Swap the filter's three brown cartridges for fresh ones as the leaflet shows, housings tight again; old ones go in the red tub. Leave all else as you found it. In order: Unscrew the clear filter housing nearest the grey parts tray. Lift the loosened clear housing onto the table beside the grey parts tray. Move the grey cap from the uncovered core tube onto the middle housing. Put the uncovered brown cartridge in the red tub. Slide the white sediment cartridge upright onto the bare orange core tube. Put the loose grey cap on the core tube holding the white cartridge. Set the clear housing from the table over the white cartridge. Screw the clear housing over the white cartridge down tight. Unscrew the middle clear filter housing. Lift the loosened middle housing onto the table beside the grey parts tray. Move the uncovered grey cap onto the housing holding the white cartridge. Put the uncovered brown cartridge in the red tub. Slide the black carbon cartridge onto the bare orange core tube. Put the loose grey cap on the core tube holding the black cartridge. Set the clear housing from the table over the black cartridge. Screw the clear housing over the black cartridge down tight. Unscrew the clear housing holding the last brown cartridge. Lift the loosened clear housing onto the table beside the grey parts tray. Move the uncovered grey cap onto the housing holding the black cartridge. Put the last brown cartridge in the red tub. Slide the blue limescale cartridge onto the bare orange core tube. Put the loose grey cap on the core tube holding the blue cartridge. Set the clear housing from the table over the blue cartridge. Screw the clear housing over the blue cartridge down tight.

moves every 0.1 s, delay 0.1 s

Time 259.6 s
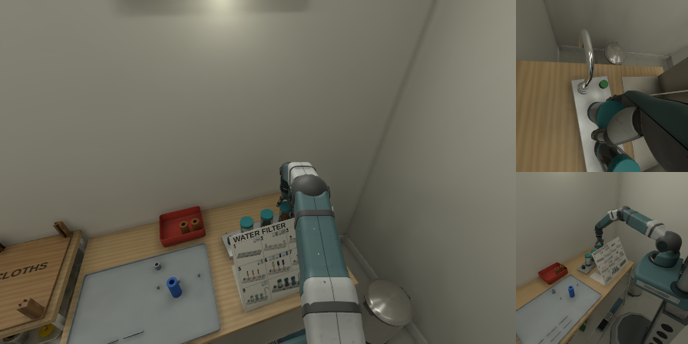C539 R525702436442580516577560479071t515540625i523625615m504629621e532600353

R499500488500438500500
R502500488500438500500
R505500489500438500500
R507500490500438500500
R509500491500438500500
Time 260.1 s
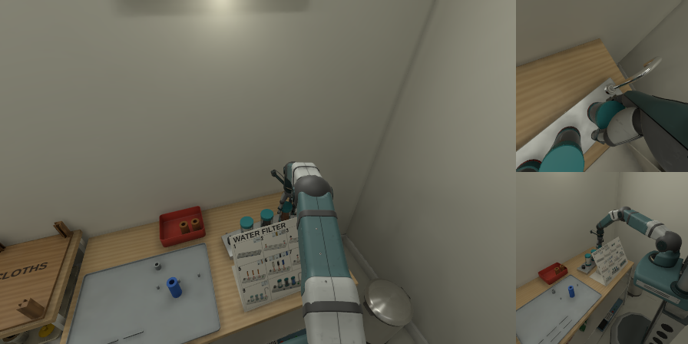C539 R528702428459580456554560559071t515540625i523624615m504628621e534602353

R511500494500438500500
R512500496499438500500
R513499499499438500500
R513500501499438500500
R512500504499438500500
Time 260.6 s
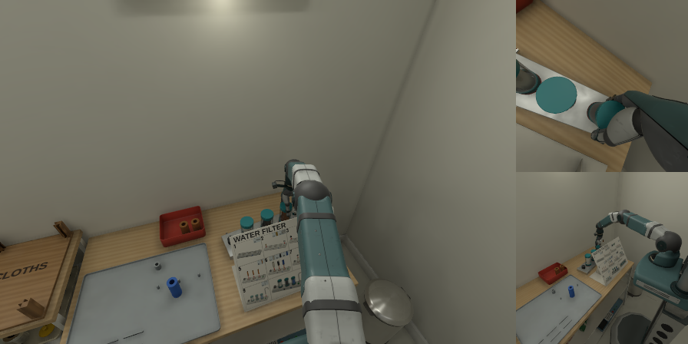C539 R536702426521580444473560575071t515540625i524624615m505628621e534607354

R511500506499438500500
R510499508499438500500
R508500510499439500500
R505500511499439500500
R503500512499438500500
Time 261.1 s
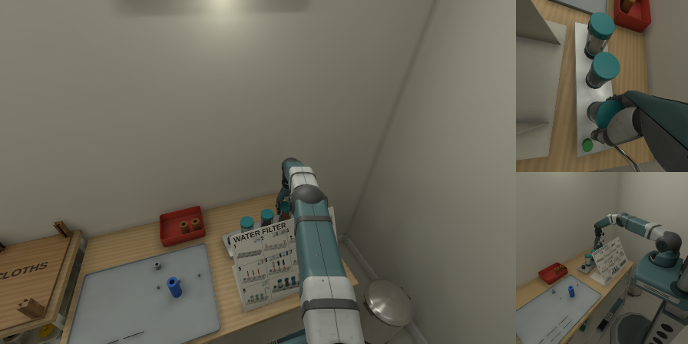C539 R541702433560580493421560510071t516541625i524625615m505628621e533611355

R501500512499438500500
R498500512500439500500
R495500511500439500500
R493500509500440500500
R493500507500447500500
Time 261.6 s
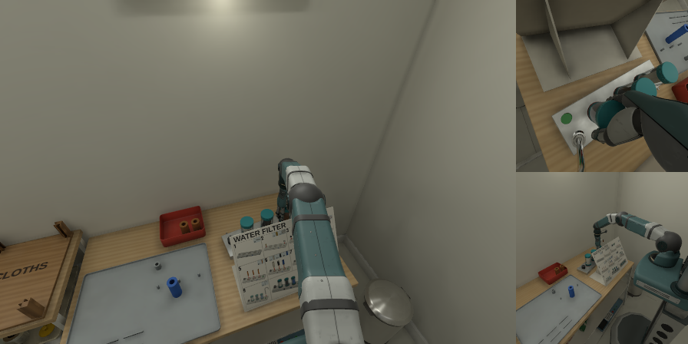C539 R538702441535580549454560434071t515541624i524625614m504629621e531608354

R493500505501458500500
R496500503501475500500
hold
R500500502
hold
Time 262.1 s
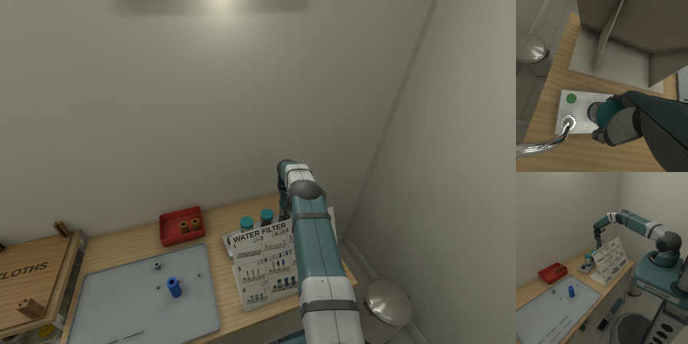C539 R535702442512580558484560421071t515541624i524625614m504629621e531606354

Rt496491502i501504497m500507496
Rt494485503i502503498m500508495
Rt493483502i502503498m500508495
Rt498494501i502503498m500508495
Rt502502500i501503498m500505497
Rt503503500i500503498m500504497
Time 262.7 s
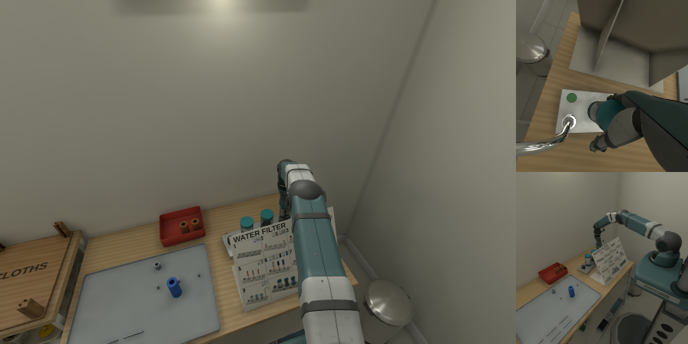C539 R535702442513580559483560422094t509526627i526630611m504640614e531606354

Rt501499500i499503497m500504497
Rt500496500i499503497m500503498
Rt499496500
Rt499496500i499503497
hold
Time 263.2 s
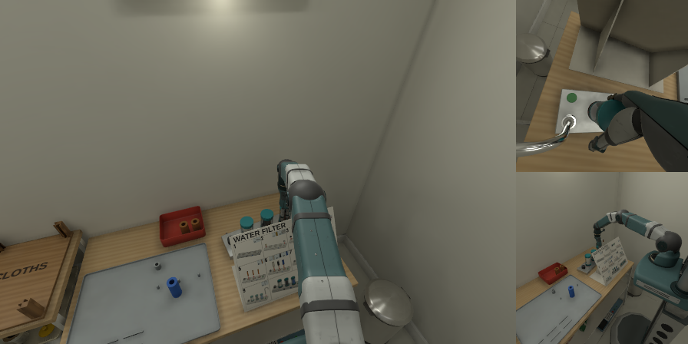C539 R535702442513580559483560422096t510524627i525631610m504645611e531606354

Rt500498500
hold
R501499500500503500500t500499500i501503497
R503496499500516500500
R505493497500532500500i502503497
R507493494499546500500
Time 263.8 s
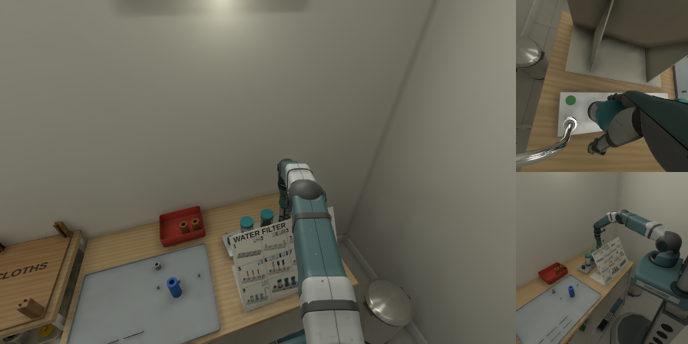C539 R537700441525580555467560428096t510522627i526631610m504645611e531605354

R507496493499554500500
R507499491500558500500t501499500i500503497
R506500490500560500500m500501499
R503500489500560500500m500501498
R501500489500560500500t501499500m500501498
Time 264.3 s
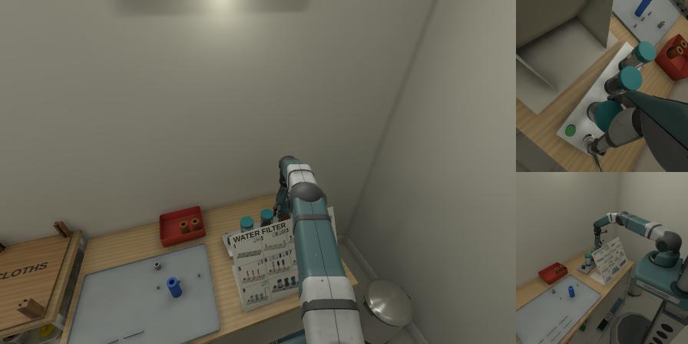C539 R541699435560580507421560490096t511521627i526630610m504645610e532609355

R499500490500559500500i500503497m500500499
R497501490500559500500
R495503490500559500500
R493505491500558500500
R493505493500551500500
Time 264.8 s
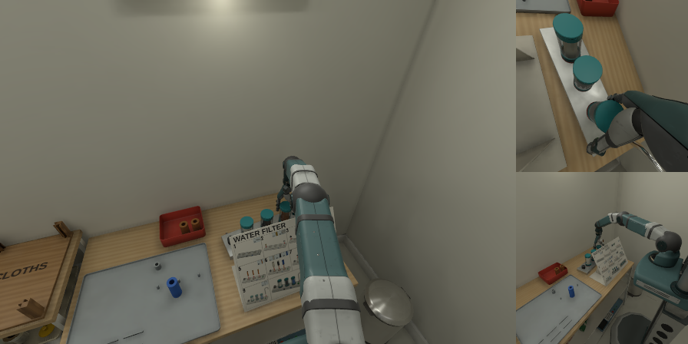C539 R538701428536580452452560563096t512521627i526630610m504645610e534608354

R493505495500540500500
R496503497500523500500
Ri499503497
hold
R500500500500500500500
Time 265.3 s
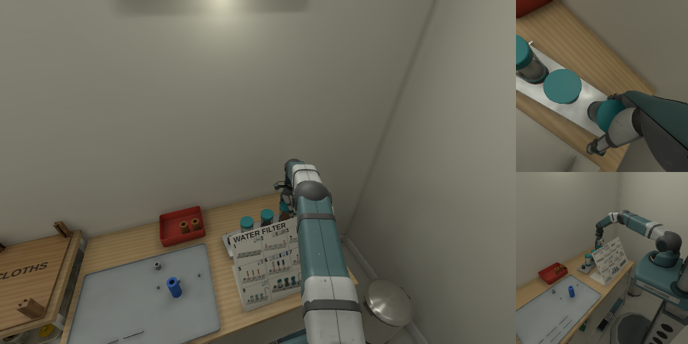C539 R536702426516580442478560577096t512521627i525630610m504645610e535607354

hold
Rt502495500m500493506
Rm500492506
Rt500494500m500492505
Rt500508500m500493504
Rt501516500m500493504
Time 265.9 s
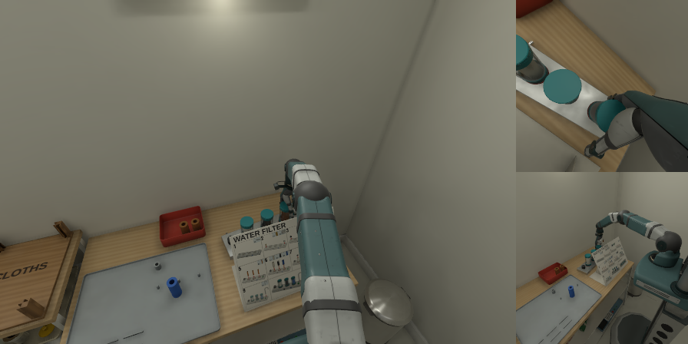C539 R536702426516580442478560577096t512517627i525630610m504635616e534607354

Rt501516499i498493505m500494503
Rt502516498m500496502
hold
Rt501507499
Rt501505499
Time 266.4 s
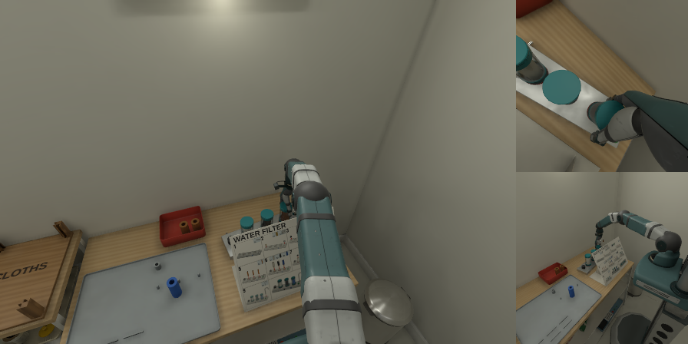C539 R535702426516580442478560577073t515538626i523625614m504629620e534607354

Rt502509497
Rt503513496
Rt501511496
R501500500500497500500t500509497m500498500
R503500501500484500500m499497501
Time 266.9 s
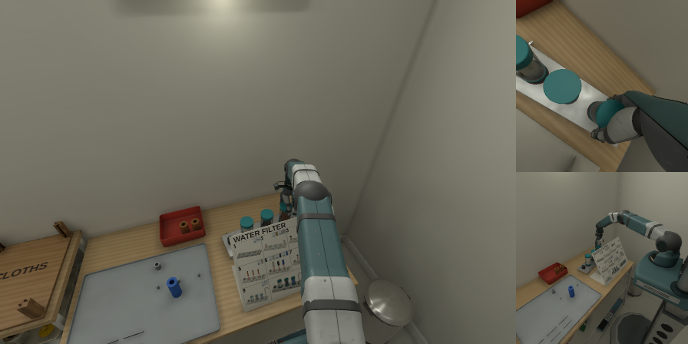C539 R536702426517580442477560577071t516542625i523626614m504629619e534607354

R506500502500468500500m499497501
R508500505499454500500
R508500507499446500500
R507500509500442500500
R506500511500440500500
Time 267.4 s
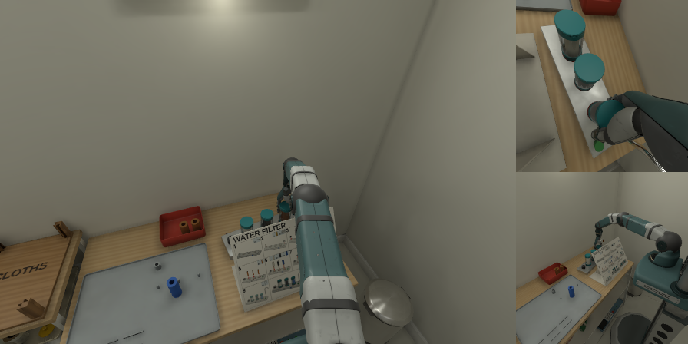C539 R540702430553580472429560537071t516541625i523626614m503628619e533610355

R503500512499440500500
R501500512499441500500
R499500511500441500500
R496499511500441500500
R494498510500441500500
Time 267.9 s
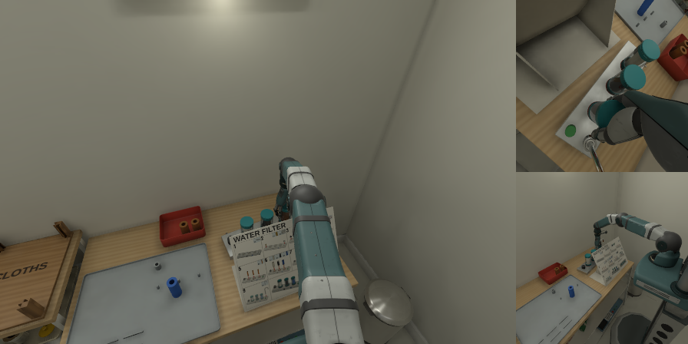C539 R540702438551580532433560457071t515542625i523626613m503629619e532610355

R492498509500442500500
R492497506501449500500
R493496504501460500500
R496497502500477500500
R498499501500491500500
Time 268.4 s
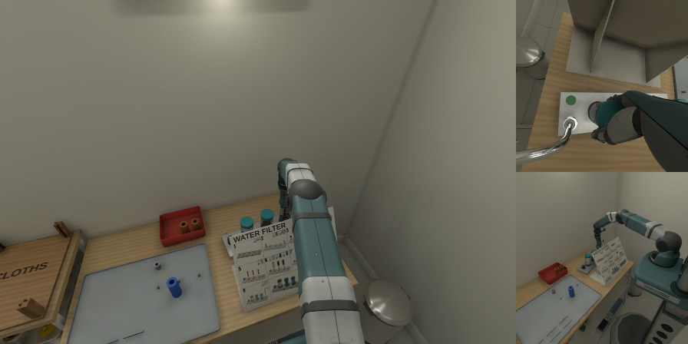C539 R535700442513580559482560422071t515542625i523626614m503628619e531605354

hold
hold
R500499499
hold
R500495499
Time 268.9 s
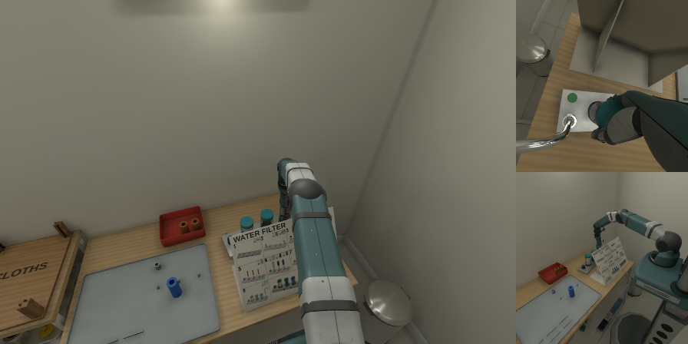C539 R535700442513580559483560422070t515542625i523626614m503628619e531604354

R499487499499500500500
R499475499
R499463499499500500500
R500456499
R500452500
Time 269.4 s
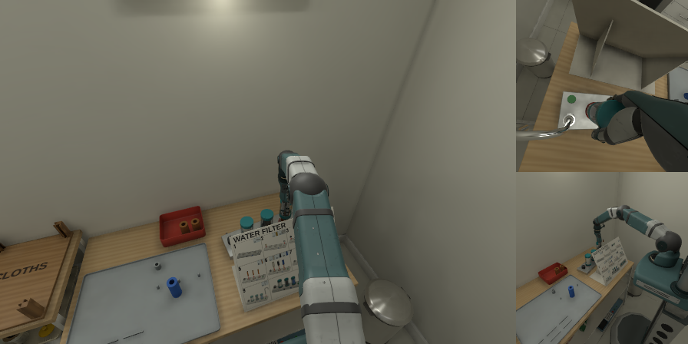C539 R535686442513580558483560421070t515542625i523626614m503628619e531596352

R494457498500499500500
R483469493500497500500
R468482486500494500500
R453491480499492500500
R443497476499490500500
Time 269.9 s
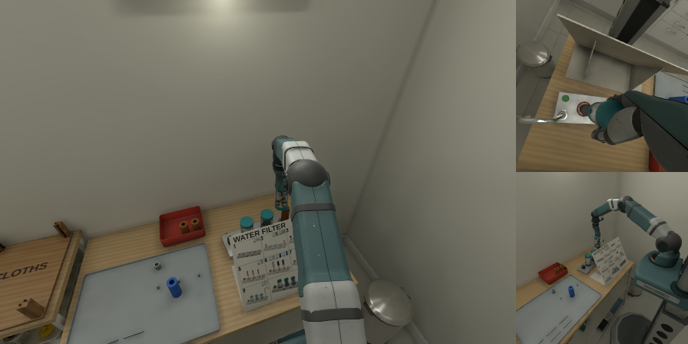C539 R523672437508580559489560421070t515542625i523626614m503628619e525583346

R440500474500489500500
R441500474500488500500
R441499474500488500500
R440500474499488500500
R440500474499488500500
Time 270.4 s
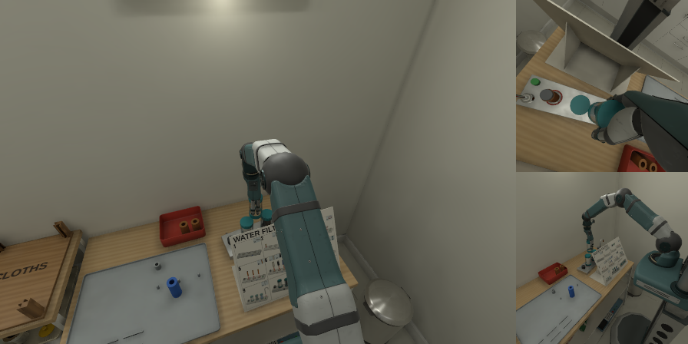C539 R491672424496580560505560420070t515542625i523626614m503628619e511575339

R441502475500488500500
R442505475500488500500
R444513475500489500500
R446523477500489500500
R448530478500489500500
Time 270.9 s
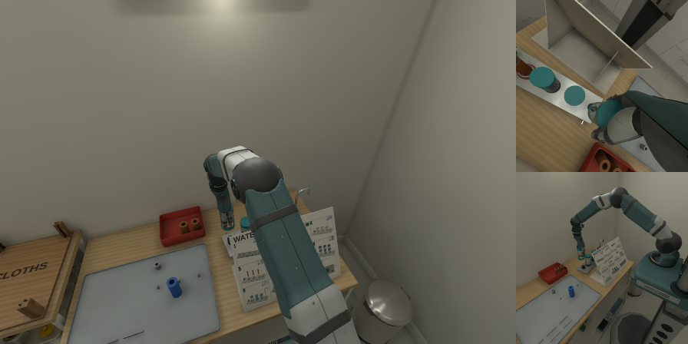C539 R461677411484580558521560423070t515542625i523626614m503628619e497576334

R450534478500489500500
R451535478500490500500
R451535478500490500500
R453536479500491500500
R457538481500492500500
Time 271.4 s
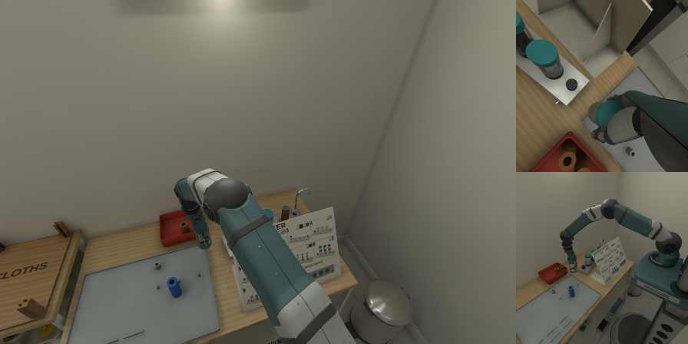C539 R435696399475581554535559427070t515542625i523626614m503628619e482590332

R469536486500494500500
R485532492
R497525498
R501517500
R501510500
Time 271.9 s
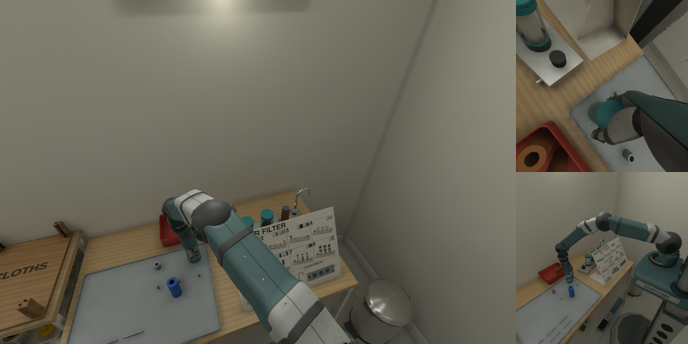C539 R427711395472581552539559429070t515542625i523626614m503628619e476602332

R500504500
hold
hold
Rt496491502i501504497m500507496
Rt493485502i502503497m500508495
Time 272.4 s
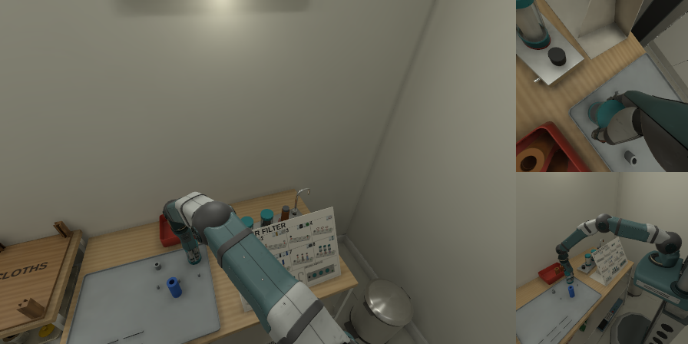C539 R427712396472581552539559429073t514540625i523626613m503629619e476603332

Rt492484502i502503498m500508495
Rt497491501i502503498m500508495
Rt502503500i500503498m500505497
Rt504502500i500503497m501503498
Rt503499500i500503497m501502499
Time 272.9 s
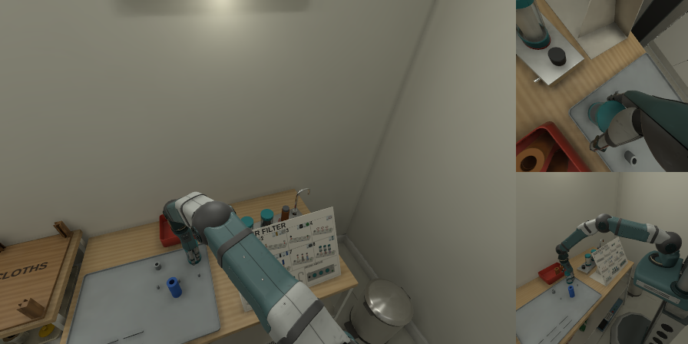C539 R427712396472581552539559429091t510529627i525630611m503640612e476603332

Rt502496501
Rt501496501i500503498
Rt501496500m500501499
Rt500498500i500503497m500502499
Rt500497500i501503498m500501500
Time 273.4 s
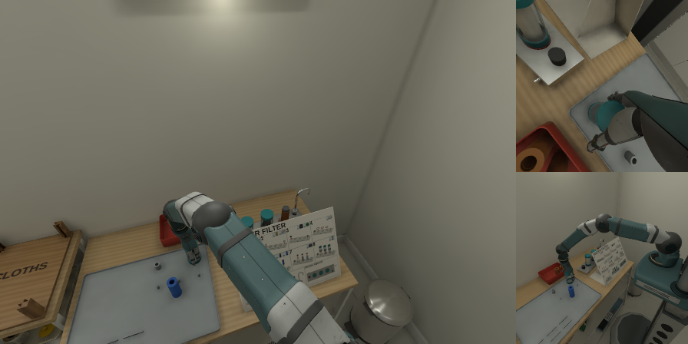C539 R427712396472581552539559429096t512523628i525632609m504643611e476603332

R500498500t501506499i501510490m500502499
R500489500t502509499i501509491
R500477500
R501462500
R501454500501500501500t500501500
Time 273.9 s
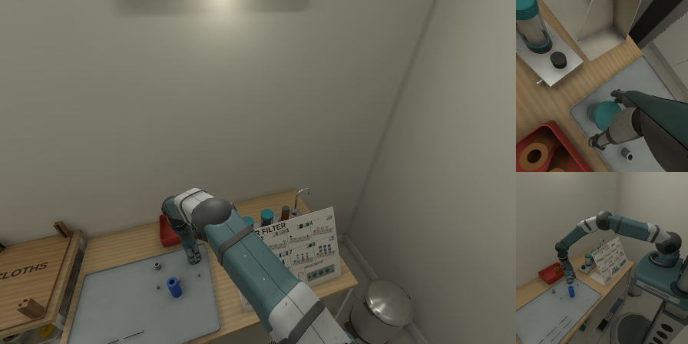C539 R427703396472580552539559429096t514531627i526641600m504645610e477597331

R500459500t499499500
R500472500
R500486501
hold
R500500500
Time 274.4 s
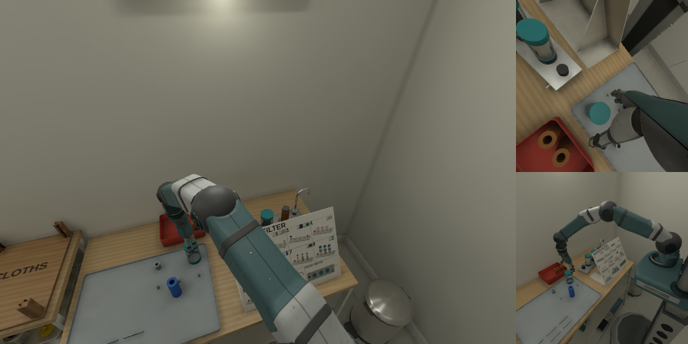C539 R427690396471580553538560430096t513530627i526642599m504645610e480588329

hold
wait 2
R508500503501507501500t502485498i497461524m500442518
R517500506502517502500i495436526m500431516
R530500509504529504500i496446518
R540500513504540506500t499497499i498469503m500479498
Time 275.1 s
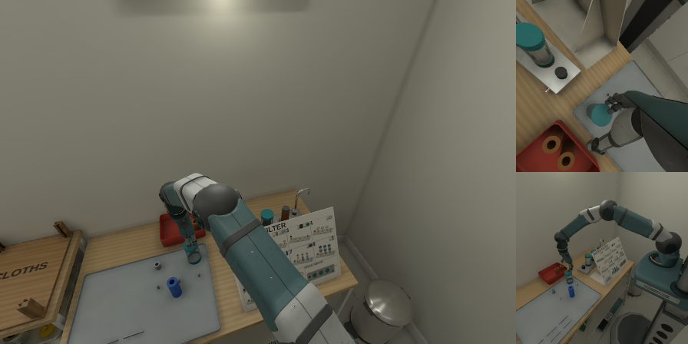C539 R432690397478578558526562426057t515518625i522593625m504587627e482585329

R547500516505548508500t500498500
R550500518504552509500t501501499i500496500
R551501519504553510500t501502499i500499500
R552500521504553512500t500502499
R552500521504553513500
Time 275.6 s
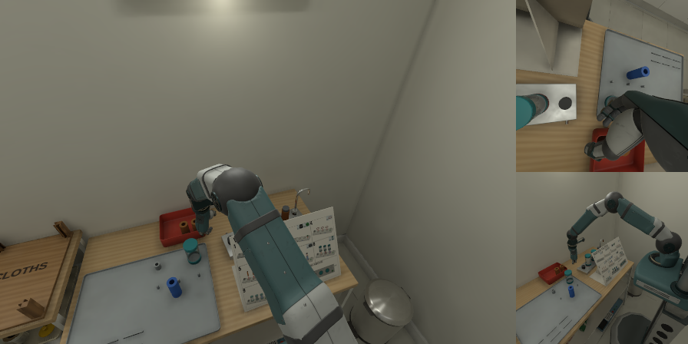C539 R458691406523573564453566441042t515518625i521575625m504576626e494577333

R551499521503552514500
R551499522503552515500
R552498523503552516500
R554499522503552517500
R554499522504551518500
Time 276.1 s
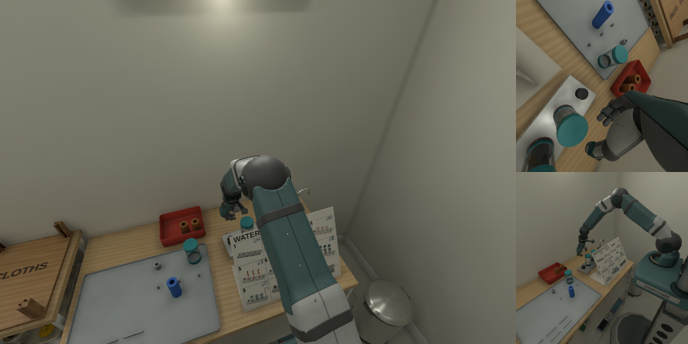C539 R485690416550581532414549512042t515519624i521575625m504576626e509575338

R555499522504551519500
R556499523505550520500
R557500522506549521500
R558501521506549522500
R556502519507546522500
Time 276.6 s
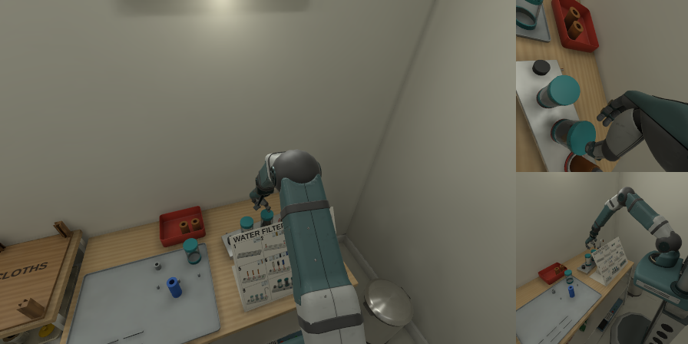C539 R512691426531595499447518583042t515519624i521575625m504576626e524575341

R552502518507542521500
R541503513506532516500
R530504509505522512500
R516507504503512506500
R507509501
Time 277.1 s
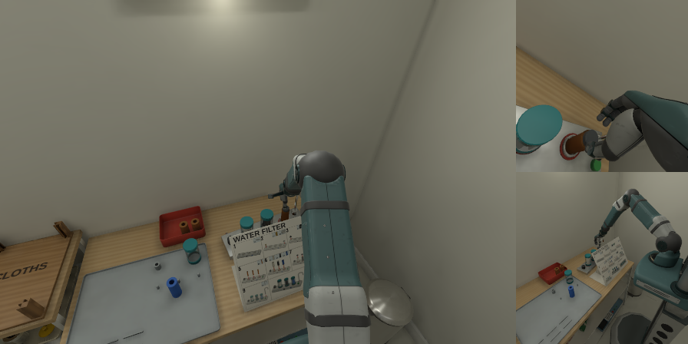C539 R532692434501600499501501600042t515519624i521575625m504576626e534577343

R502507500500501500500
R501503500
hold
hold
R500507500
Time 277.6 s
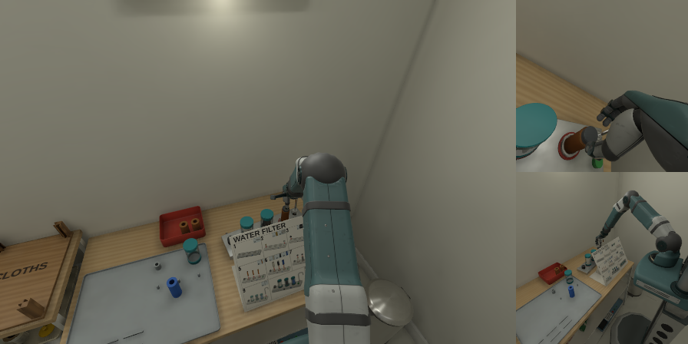C539 R533695434500600500503500600042t515519624i521575625m504576626e534578344

R500514500
R500517500
R500514500
R500508500
hold
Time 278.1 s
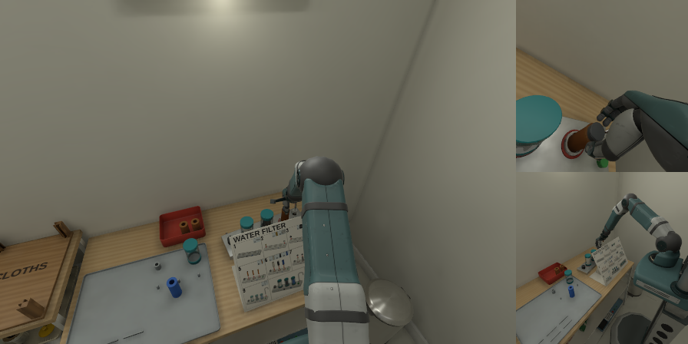C539 R533701434500600499503501600042t515519624i521575625m504576626e534583346

hold
hold
Rt500511500i500488500m500488500
hold
Rt500511500i500489500m500489500
Rt500502499i500498499m500500499
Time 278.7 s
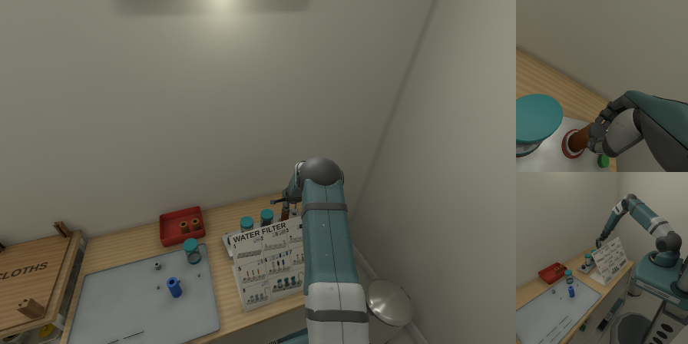C539 R533701434500600500503500600026t515525625i522567626m504566626e534583346

Rt501508497i499496498m500500498
Rt501509497
hold
R500499500t501508498i500493498m501496499
R500493500
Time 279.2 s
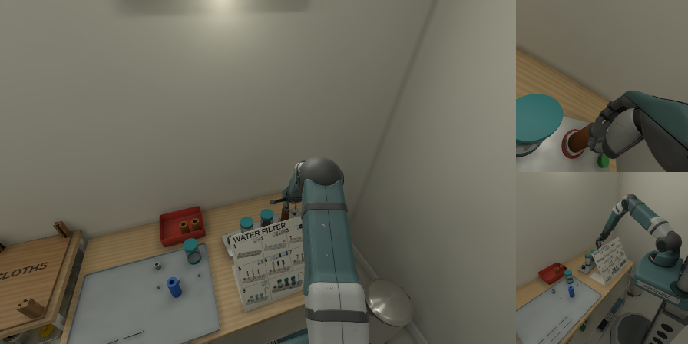C539 R533701434500600500503500600026t515526624i521567625m504567625e534583346

R500485500t501509498
R492480496500499500500
R478481489500496500500
R463487482500493500500
R453494477500492500500
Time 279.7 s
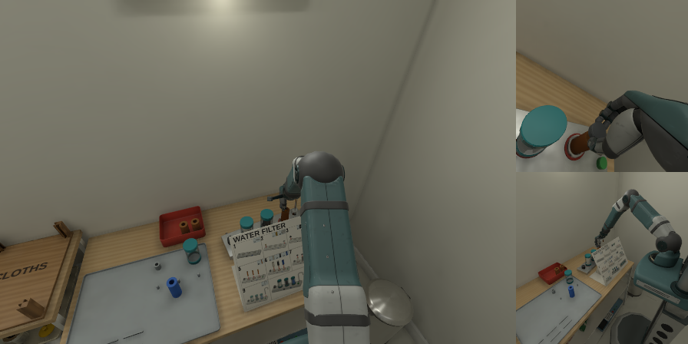C539 R525693430500600500498500600026t515526624i521567625m504566625e530575342

R456499478500492500500
R467502484500494500500
R481505491500497500500t501511498i499492499
R491509496
R496508499
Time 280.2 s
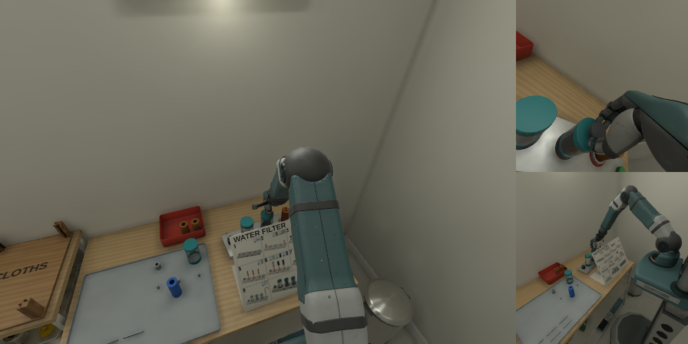C539 R511695423500600500489500599025t515526624i521567626m504566625e524573340

R498504500500500500500i500492498
Rt501513497
hold
hold
R500501500t501507499i500496499m500498500
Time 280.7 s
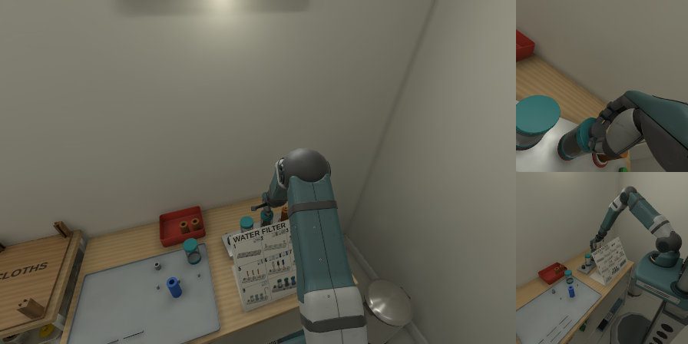C539 R510695423500600501489499599025t515526624i521566626m504566625e524573341

R500500500t501500500i499500500m500499500
Rt500498500i500502500m500502500
R500498500t500496500i500504500m500504500
R501490500t500490500i500513500m500511500
R503482502t500490500i500513500m500511500
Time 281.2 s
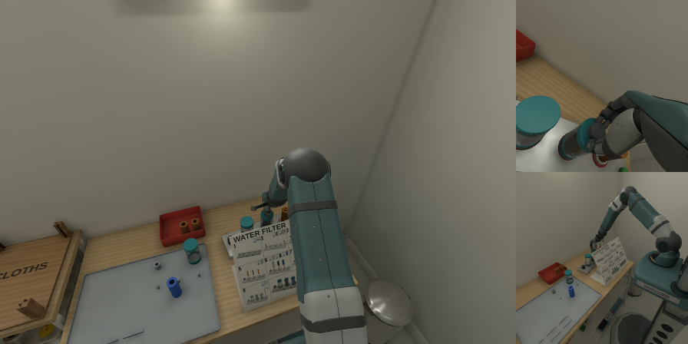C539 R511694423500600500489500599036t515520624i521572626m504572625e524572340

R516482508500503500500t500494500i500508500
R532490515500506500500i500502500
R544506522501508500500
R547519523501508500500i500499500
R538525518501507500500
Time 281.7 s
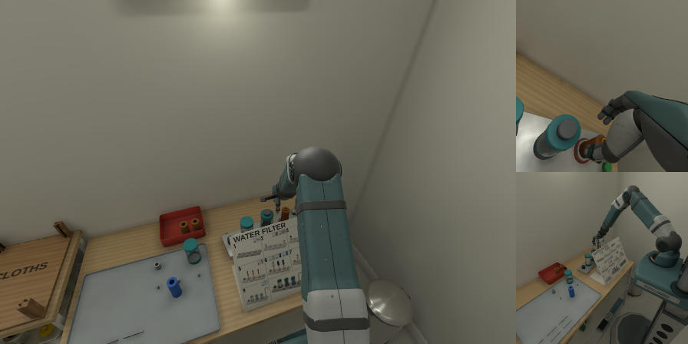C539 R526693431500600501499499600050t515514624i521580626m504579625e531575342

R526526512501504500500
R513525506501502500500
R505523502
R501521500
R501517500
